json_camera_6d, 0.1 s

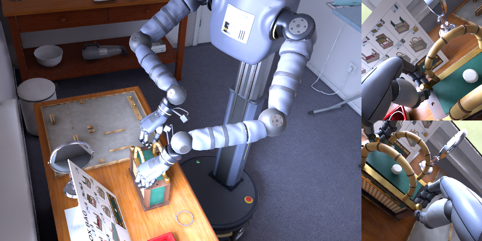R -115 88 1472, -9 74 66, -87 27 -42, 10, tips 14 34 124, 24 60 125, 6 59 125, -10 40 62, -21 39 56. L -115 221 1326, -8 74 67, 95 -14 28, 10, tips 17 -35 124, 23 -59 125, 7 -61 125, -10 -40 63, -21 -39 57. Base. Camera 1202, 9 -74 -67
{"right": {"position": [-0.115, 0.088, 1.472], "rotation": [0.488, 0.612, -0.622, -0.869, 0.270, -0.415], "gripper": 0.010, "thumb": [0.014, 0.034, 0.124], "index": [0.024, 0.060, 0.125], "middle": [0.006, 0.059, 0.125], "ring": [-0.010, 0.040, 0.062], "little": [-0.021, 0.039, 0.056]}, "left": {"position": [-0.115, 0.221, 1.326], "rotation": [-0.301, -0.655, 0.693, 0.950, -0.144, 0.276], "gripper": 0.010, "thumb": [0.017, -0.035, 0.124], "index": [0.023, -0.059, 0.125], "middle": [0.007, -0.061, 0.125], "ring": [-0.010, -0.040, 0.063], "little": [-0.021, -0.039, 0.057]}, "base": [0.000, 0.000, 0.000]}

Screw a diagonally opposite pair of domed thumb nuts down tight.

{"right": {"position": [-0.116, 0.087, 1.472], "rotation": [0.264, 0.663, -0.700, -0.960, 0.110, -0.258], "gripper": 0.000, "thumb": [0.017, 0.045, 0.121], "index": [0.023, 0.054, 0.124], "middle": [0.006, 0.054, 0.123], "ring": [-0.010, 0.040, 0.059], "little": [-0.020, 0.040, 0.054]}, "left": {"position": [-0.116, 0.221, 1.324], "rotation": [0.015, -0.669, 0.743, 0.996, 0.076, 0.048], "gripper": 0.000, "thumb": [0.016, -0.044, 0.121], "index": [0.023, -0.056, 0.123], "middle": [0.006, -0.056, 0.124], "ring": [-0.010, -0.040, 0.061], "little": [-0.020, -0.039, 0.056]}, "base": [0.000, 0.000, 0.001]}
